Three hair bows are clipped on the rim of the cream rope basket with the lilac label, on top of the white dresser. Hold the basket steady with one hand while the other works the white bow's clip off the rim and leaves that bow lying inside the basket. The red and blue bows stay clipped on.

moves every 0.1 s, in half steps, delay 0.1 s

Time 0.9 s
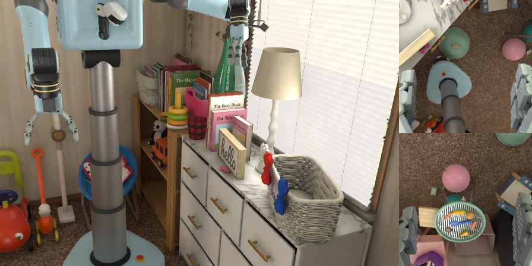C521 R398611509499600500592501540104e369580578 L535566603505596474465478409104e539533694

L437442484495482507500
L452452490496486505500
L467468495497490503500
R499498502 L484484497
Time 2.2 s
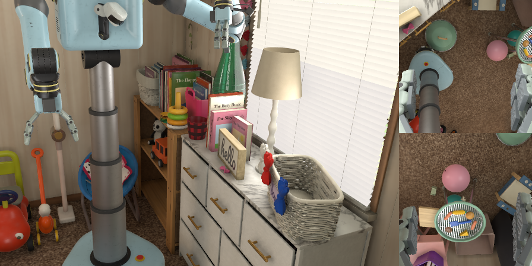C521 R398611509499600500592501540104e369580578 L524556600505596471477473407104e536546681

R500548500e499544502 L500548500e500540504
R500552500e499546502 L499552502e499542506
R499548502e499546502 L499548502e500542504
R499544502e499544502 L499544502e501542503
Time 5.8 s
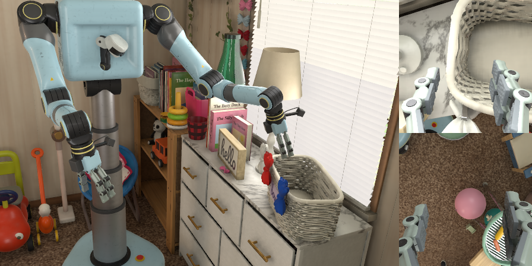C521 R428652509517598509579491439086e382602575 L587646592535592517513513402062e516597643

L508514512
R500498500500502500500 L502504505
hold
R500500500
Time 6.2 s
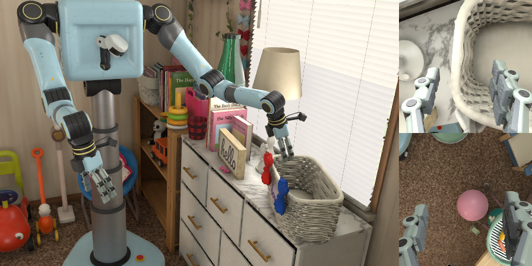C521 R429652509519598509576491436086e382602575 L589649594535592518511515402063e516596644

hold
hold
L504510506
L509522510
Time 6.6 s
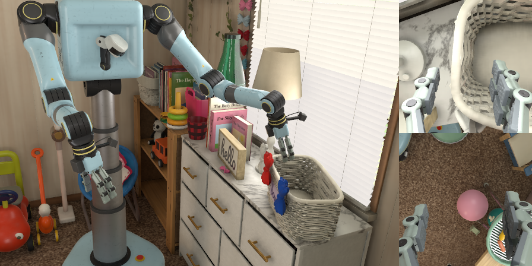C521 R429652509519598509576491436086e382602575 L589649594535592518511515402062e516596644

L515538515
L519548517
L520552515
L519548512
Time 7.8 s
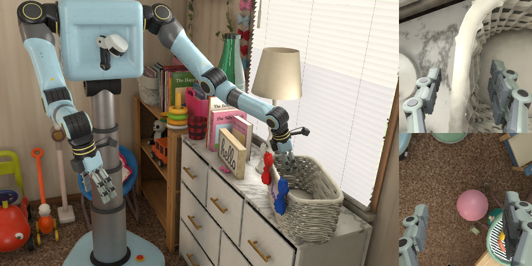C521 R429652509519598509576491436086e382602575 L595665599535592518511515402054e517594640

L500500500498500499460
L499500502500500500465
hold
hold
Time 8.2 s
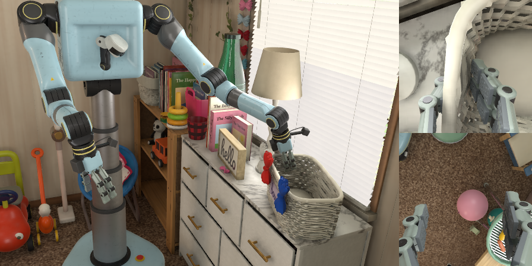C521 R429652509519598509576491436086e382602575 L595665599535592517511514402014e517594641

L499498502
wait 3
L499498502
L499496502
hold
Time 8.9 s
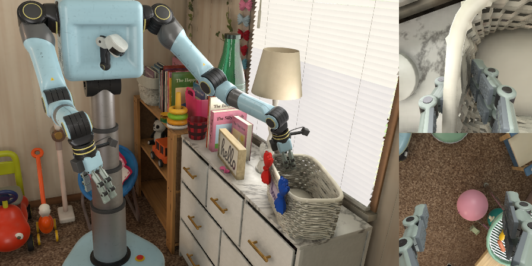C521 R429652509519598509576491436086e382602575 L595665599535592517511514402014e517594641

hold
hold
R502500501501506498497 L497490501
R504502502503512499495 L494478499
R506502501505520498500 L486458496500498500500
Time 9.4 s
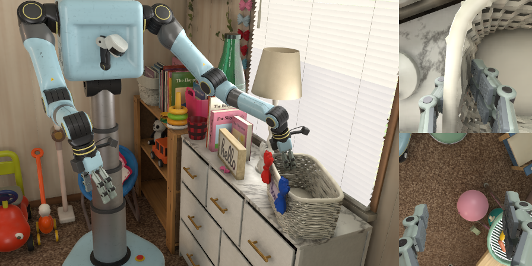C521 R430652509519598509574491433084e382602575 L595664599535592518511515402014e517594641

R510502498505528498500 L479438493498496499500
R509502495506532496500 L469420491494496499500
R510502491506534496495 L458412486489496500500
R510500487506534496500 L440420483485500500500
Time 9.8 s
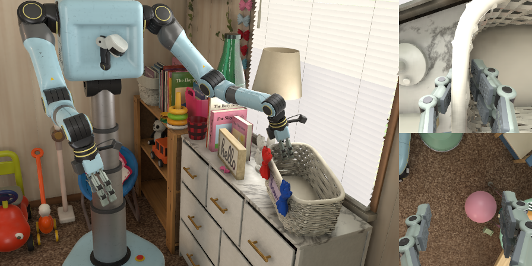C521 R432653508523597509559493419079e382601574 L590650597535592518513514402014e517597646

R510496482509534495500 L424436478481508498500
R509494480509536495500 L409466474480516500500
R507492475507536494495 L400488470478524501500
R504490471506534496500 L395512472478528501500
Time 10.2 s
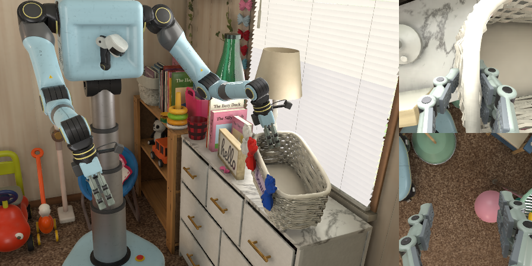C521 R434653504528596508533498406071e382598570 L570640591537593501503500400015e512605659

R503488468508534497496 L392524473478532501500
R503484467509534495500 L389532474479534504500
R502482464507534494497 L389536474481534505500
R500482465506534496500 L393540476483532504500
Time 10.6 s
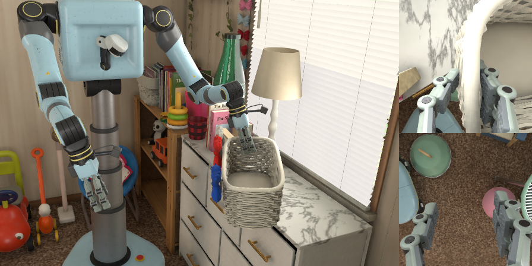C521 R435650497532594506511503401065e381594566 L551645587535592483482489402015e504611667

R500482470506536496500 L395544476486530503500
R501486477509536495500 L398550478489530504500
R503490484509534495500 L403556482494530504500
R505498498508534497500 L409564483494528504500
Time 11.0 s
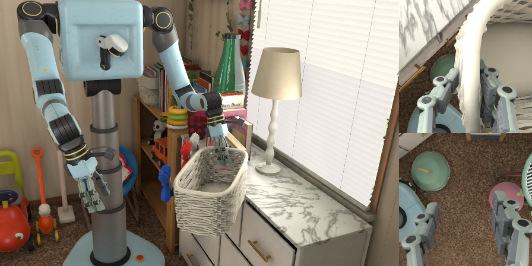C521 R435647491536593503485509402063e381591562 L529656582528591470460483410015e487619672

R510506513505534498500 L413570484495526502500
R513516536505534498500 L414574487495528502500
R515524556508534497500 L418574489495528502500
R512526573508534497500 L428568491496524505500
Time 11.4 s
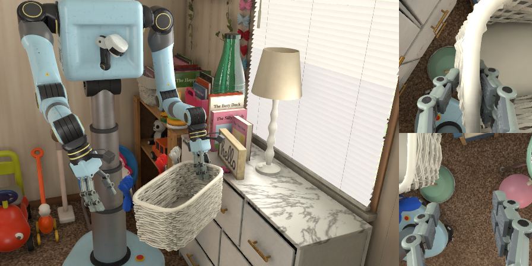C521 R438649496538593498461514409063e381596567 L511672578521591465442483421015e469623671

R509524576508532497500 L438560493496520505500
R505518563508524497500 L455542494496514505500
R503510543505514498500 L471526496497508503500
R500504520503506499500 L486510498497504503500
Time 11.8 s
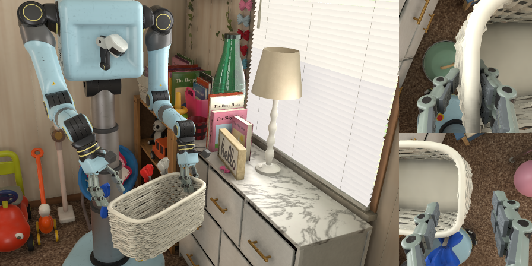C521 R439654510539592494443520420063e381608584 L499684577516591462431483429015e458624670

hold
R499500502
L500498500496500505500
hold
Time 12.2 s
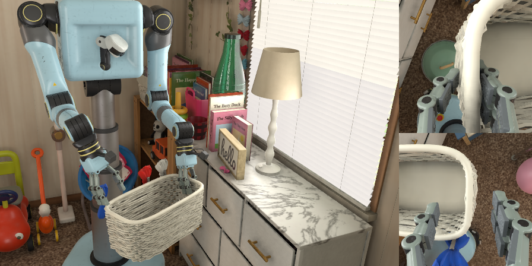C521 R439654511539592495442520421063e381609585 L499685577515591462431482430015e457624671

hold
R502508501 L499496502497500503500
R504520502
R506538501498500499500
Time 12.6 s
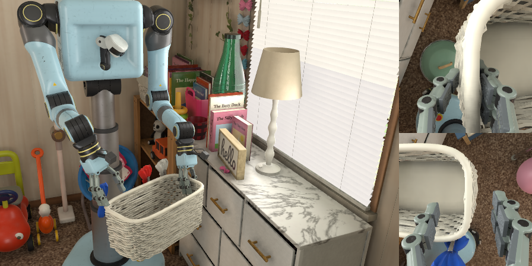C521 R440656511539592495443520421063e381609585 L499684577514591461431481430015e458624671

R508552501
R508562501497500501500
R508564501
R506564502498500499500
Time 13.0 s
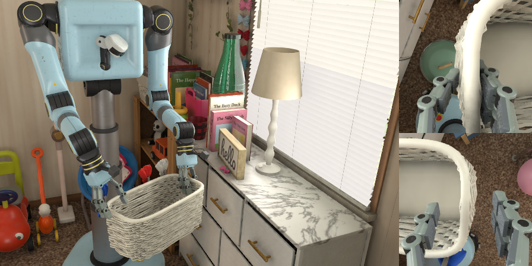C521 R441667511539592494443519420063e381608584 L499684577514591461431481430015e458624671

R502560501
R498554499 L498498499497500503500
R498546499
R499534502
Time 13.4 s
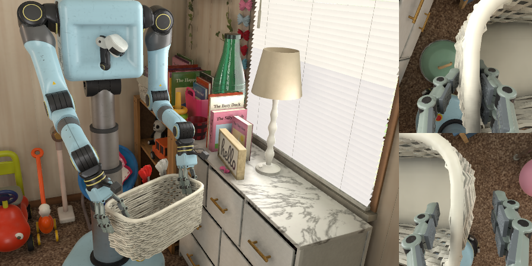C521 R442680511540592494443519420063e381607582 L499685576514591461431481430015e458624671

R499520502 L500496500
R498508499
hold
hold
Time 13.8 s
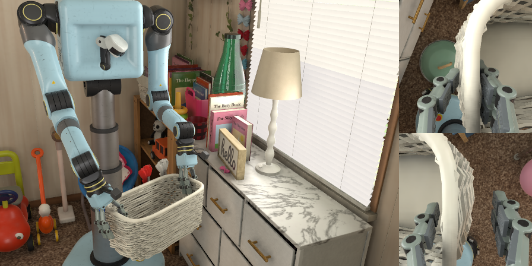C521 R442684511540592493443519420063e381606580 L499684576514591461431481430015e458624671

R499500502500500500460
R499500502500500500460
R500500500500500500460
R500498500500500500460
R500498500500500500460
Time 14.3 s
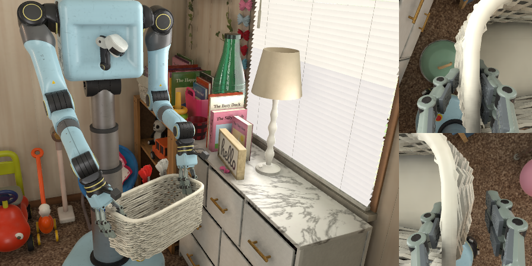C521 R442684511540592494443519420043e381606580 L499684576514591461431481430015e458624671

R498498499498500499470 L501498503497500503500
hold
R493498495
R494498493499500502500
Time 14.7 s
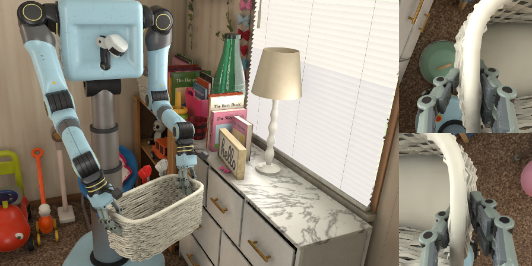C521 R442684512540591494443519420011e381606581 L499684576514591461431481430015e458624671

hold
hold
R493498495
hold
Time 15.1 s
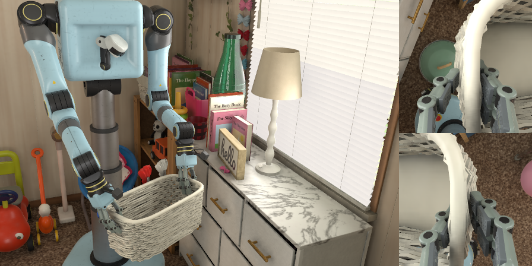C521 R442684512540592494443519420011e382606581 L499684576514591461431481430015e458624671

hold
hold
L502500505500500500540
L502500505500500500540
L502498505497500501540
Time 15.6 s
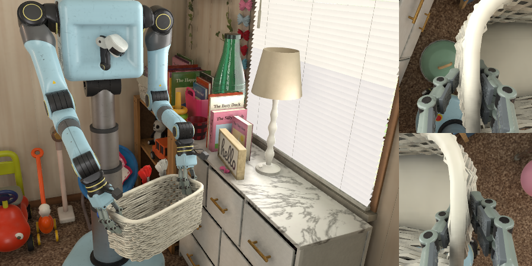C521 R442684512540592494443519420011e381606580 L499685576515591462431482430024e458624670

L500498504497500501537
hold
hold
hold
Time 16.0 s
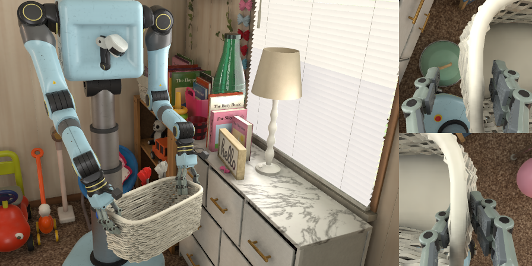C521 R442684511538592492443517420011e382606581 L499684576514591461431481430062e458624671

hold
L499494502
L499482502
L499464502
L499444502
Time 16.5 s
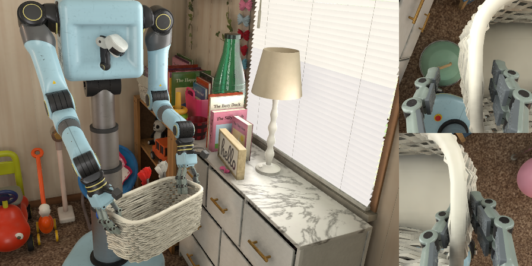C521 R442684511538592492443517420011e382606581 L499682577514591461431481430062e458624672

L497430503
L497420503
L496420505501496503500
L493430506501490507500
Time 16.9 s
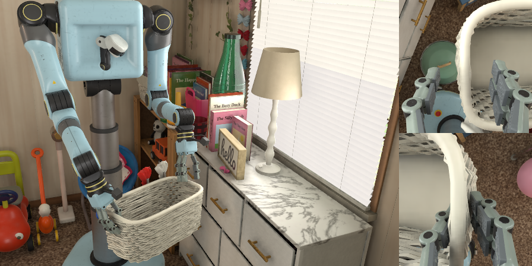C521 R442684511538592492443517420011e382606581 L498669577514591461431481430062e457624672

L490446509502484510500
L484462511503478514500
L481472514504472517500
L478480515505468519500
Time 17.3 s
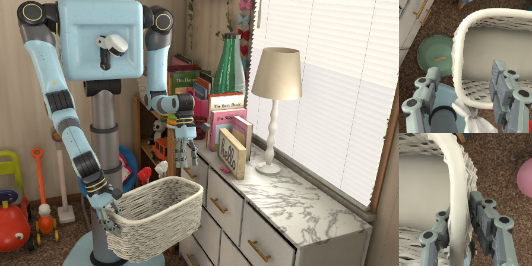C521 R442684511538592492443517420011e382606581 L496657579512592463443476421062e456624670

L478482515504468521500
L480482515504468521500
L480482515505470519500
L478484515503470519500
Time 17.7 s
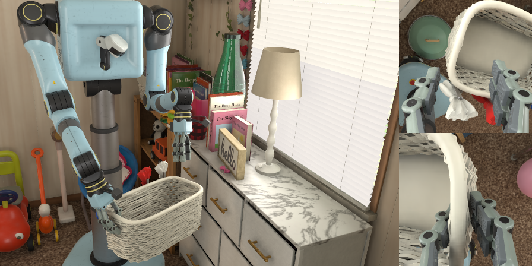C521 R442684511538592492443517420011e382606581 L491653582506594468467471410062e455624669

L478482515502468520500
L479482517504468521500
L480484515505468519500
L481488514505468519500
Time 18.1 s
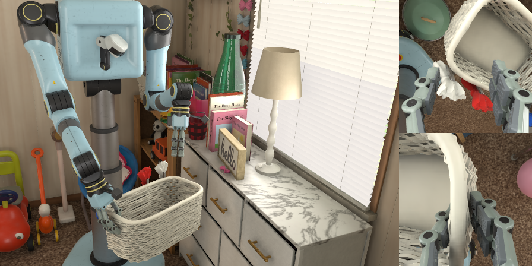C521 R442684511538592492443517420011e382606581 L487649586499595470493470405062e455624670

L479490513504470521497
L480496515504470521500
L481500514502470520500
L479502513503470519500
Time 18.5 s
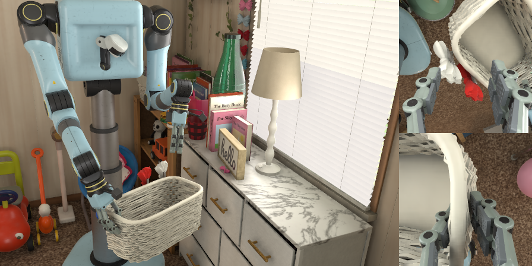C521 R442684511538592492443517420011e382606581 L483648588493596471517473405059e456624671

L479502513505468519500
L479502513504468521500
L482502512504470521497
L482502512504470521500
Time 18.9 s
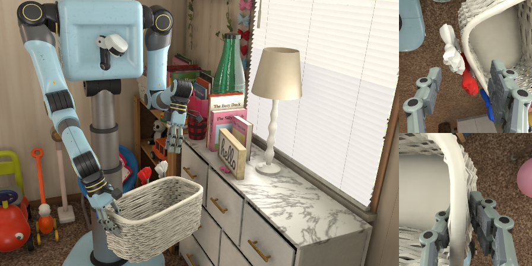C521 R442684511538592492443517420011e382606581 L478648591484594471545480413057e457624676

L482504512504468521500
L481504514503468519500
L482502512503470519500
L483502510503474519500
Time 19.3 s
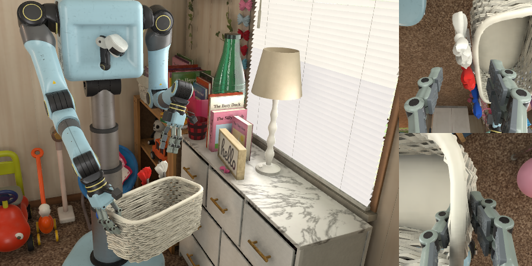C521 R442684511538592492443517420011e382606581 L475649593478593469564489424056e458623680

L488500508503480514500
L491500507502486510500
L494500504500492504500
L497500501499496502500
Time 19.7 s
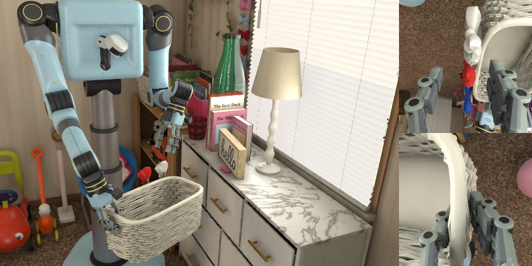C521 R442684511538592492443517420011e382606581 L472649595474591467576498435056e458623684

hold
hold
hold
hold
L502510496
